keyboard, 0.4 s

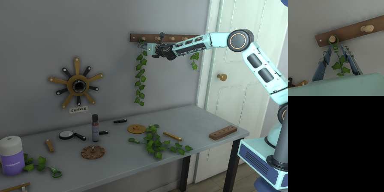R 3 140 1392, -50 -1 87, 87 1 50, 42. Base. Camera 635, 2 32 95, 100 -5 0

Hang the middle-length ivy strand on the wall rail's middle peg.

> d29 s52
